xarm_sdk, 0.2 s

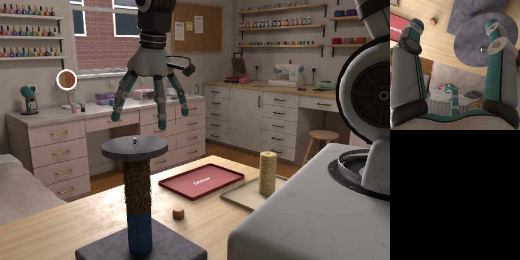R 575 -103 375, 20 -5 -98, 68 73 10, 158, tips 0 -90 147, 85 -28 147, 53 73 147, -53 73 147, -85 -28 147. Camera 22 453 519, 58 -78 -25, -80 -60 -1
arm.set_servo_cartesian([575.4, -102.8, 375.4, 174.2, 10.5, 135.9])
arm.set_gripper_position(850)
arm.move_thumb(0.0, -90.2, 146.6)
arm.move_index(85.5, -28.2, 147.0)
arm.move_middle(53.0, 72.7, 147.1)
arm.move_ring(-52.9, 72.5, 147.1)
arm.move_little(-85.4, -28.0, 146.7)

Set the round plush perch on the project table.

arm.set_servo_cartesian([563.4, -60.5, 367.0, 177.8, 3.6, 138.9])
arm.move_thumb(0.0, -90.1, 146.7)
arm.move_index(85.0, -27.6, 147.1)
arm.move_middle(52.7, 72.0, 147.2)
arm.move_ring(-52.5, 72.3, 147.2)
arm.move_little(-85.0, -27.6, 146.8)
